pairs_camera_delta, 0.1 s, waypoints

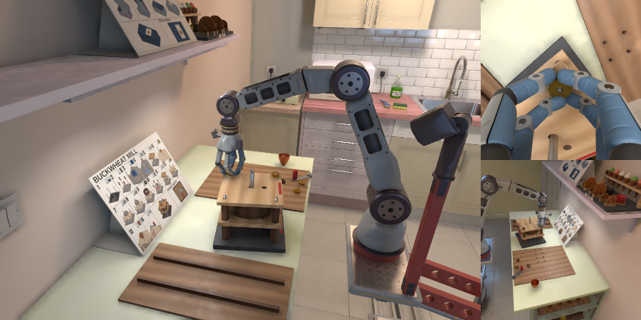R -36 40 1200, -1 91 42, 67 -31 68, 1, tips 19 -13 146, 18 4 143, -18 14 146, -18 0 142. Base. Camera 746, 1 -90 -43

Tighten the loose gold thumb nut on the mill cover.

position x=-1 y=-1 z=-1 rotation rx=+0.1 ry=+0.6 rz=+0.2 grip=+32 thumb thumb_x=-1 thumb_y=-9 thumb_z=+1 index index_x=+0 index_y=+24 index_z=+5 middle middle_x=+0 middle_y=+5 middle_z=+1 ring ring_x=+0 ring_y=-31 ring_z=+6 | base forward=+0 left=+0 turn_left=+0.0
